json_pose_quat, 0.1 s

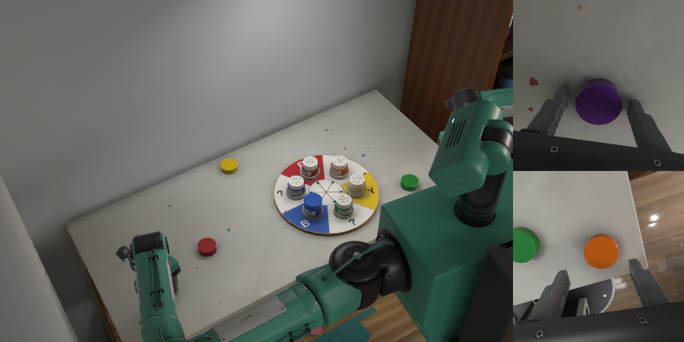R 433 -268 78, 0 1 -100, -1 -100 -1, 69. L 376 610 18, 0 0 -100, 51 -86 0, 70. Base. Camera -598 686 1465, 65 -23 -73, -38 -92 -4
{"right": {"position": [0.433, -0.268, 0.078], "rotation": [0.003, -1.000, 0.003, -0.002], "gripper": 0.069}, "left": {"position": [0.376, 0.610, 0.018], "rotation": [0.001, 0.965, 0.263, -0.001], "gripper": 0.070}, "base": [0.000, 0.000, 0.000]}

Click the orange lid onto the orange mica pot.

{"right": {"position": [0.432, -0.268, 0.078]}, "left": {"position": [0.377, 0.610, 0.017], "rotation": [0.001, 0.965, 0.263, 0.001]}}
